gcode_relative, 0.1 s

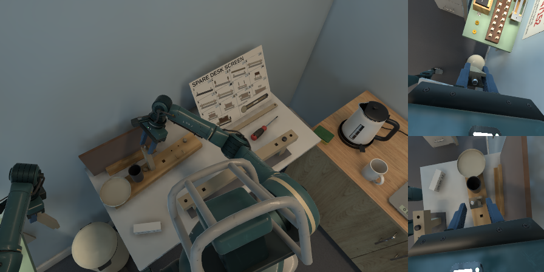R 563 -9 223, -5 50 -87, 99 11 0, 45. L 505 427 305, -5 42 -91, 99 11 0, 27. Base. Camera -16 110 1220, 42 -29 -86, -56 -83 0

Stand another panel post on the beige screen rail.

T1 G91 G1 X0.3 Y0.3 Z0.4
T2 G91 G1 X0.0 Y0.0 Z0.0 A0.0 B0.0 C0.0 S1.5
